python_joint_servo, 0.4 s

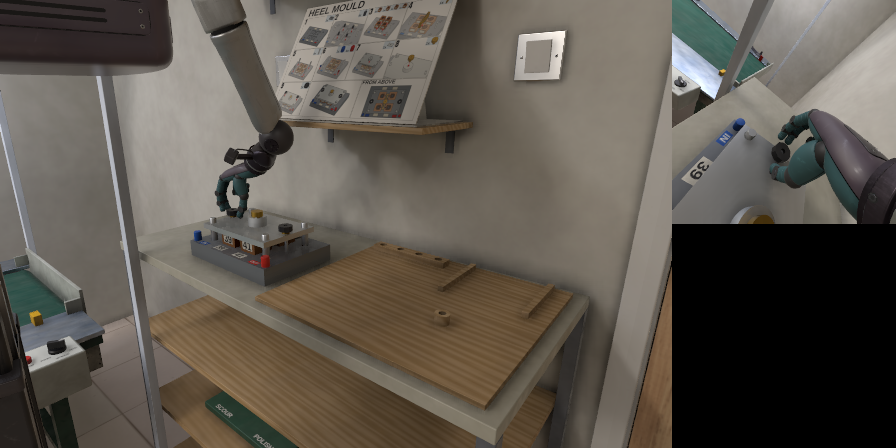R joints -46 88 -16 70 -79 -55 33, 407 421 106, -5 17 -98, -27 95 18, 39, tips 15 20 124, 23 74 125, 6 74 125, -10 40 66, -22 39 60. Torso joints 977. Base. Camera -9 -557 380, 58 76 -29, 80 -60 -1
arm.servo_j([-0.796, 1.540, -0.276, 1.217, -1.384, -0.955, 0.584])
arm.gripper.move(0.039)
arm.move_thumb(0.015, 0.020, 0.124)
arm.move_index(0.023, 0.074, 0.125)
arm.move_middle(0.006, 0.074, 0.125)
arm.move_ring(-0.010, 0.040, 0.066)
arm.move_little(-0.022, 0.039, 0.060)
torso.move(0.977)
base.move(0.000, 0.000, 0.000)

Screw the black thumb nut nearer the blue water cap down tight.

arm.servo_j([-0.795, 1.537, -0.272, 1.225, -1.370, -0.946, 0.583])
arm.gripper.move(0.029)
arm.move_thumb(0.015, 0.025, 0.124)
arm.move_index(0.023, 0.068, 0.125)
arm.move_middle(0.006, 0.067, 0.125)
base.move(0.000, 0.000, 0.001)
